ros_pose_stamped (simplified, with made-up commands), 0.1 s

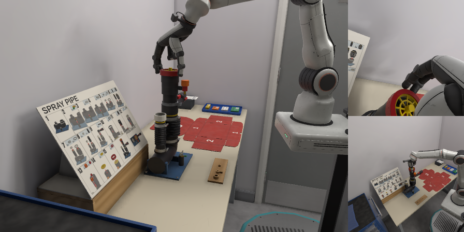R 679 72 405, -2 0 -100, 80 -60 -2, 98, tips 21 7 176, 34 126 178, 9 126 178, -14 57 93, -30 55 85. Base. Camera 526 1194 586, 11 -94 -32, -99 -12 1
pose: {position: {x: 0.6790, y: 0.0716, z: 0.4052}, orientation: {x: -0.896, y: -0.445, z: 0.007, w: 0.005}}
gripper: {position: 0.0980}
thumb: {thumb_x: 0.0213, thumb_y: 0.0068, thumb_z: 0.1764}
index: {index_x: 0.0341, index_y: 0.1260, index_z: 0.1782}
middle: {middle_x: 0.0089, middle_y: 0.1261, middle_z: 0.1779}
ring: {ring_x: -0.0139, ring_y: 0.0573, ring_z: 0.0933}
little: {little_x: -0.0301, little_y: 0.0553, little_z: 0.0846}
base: {forward: 0.0000, left: 0.0000, turn_left: 0.000}

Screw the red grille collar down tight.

pose: {position: {x: 0.6790, y: 0.0706, z: 0.4065}, orientation: {x: -0.817, y: -0.577, z: 0.000, w: 0.003}}
gripper: {position: 0.0979}
thumb: {thumb_x: 0.0214, thumb_y: 0.0063, thumb_z: 0.1764}
index: {index_x: 0.0340, index_y: 0.1263, index_z: 0.1780}
middle: {middle_x: 0.0089, middle_y: 0.1262, middle_z: 0.1779}
ring: {ring_x: -0.0140, ring_y: 0.0575, ring_z: 0.0928}
little: {little_x: -0.0299, little_y: 0.0557, little_z: 0.0841}
base: {forward: 0.0000, left: -0.0001, turn_left: 0.000}
